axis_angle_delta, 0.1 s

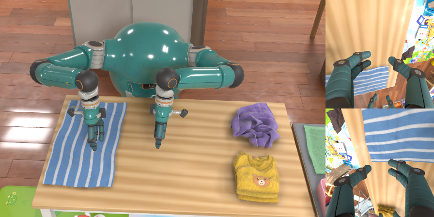R 625 -137 928, 23 7 -97, -97 5 -22, 38, tips 0 -28 145, 12 27 147, -12 27 147. L 611 79 940, 22 -9 -97, 97 -4 23, 39, tips 0 29 145, 12 -28 146, -12 -28 146. Base. Camera 1585 117 1993, -73 -2 -68, -5 100 2

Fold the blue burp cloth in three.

right position: 0.0 0.0 0.0; gripper: 3.8; thumb: 0.0 0.0 0.0; index: 0.0 0.0 0.0; middle: 0.0 0.0 0.0
left position: 0.0 0.0 0.0; gripper: 3.9; thumb: 0.0 0.0 0.0; index: 0.0 0.0 0.0; middle: 0.0 0.0 0.0
base: 0.0 -1.8 -0.1
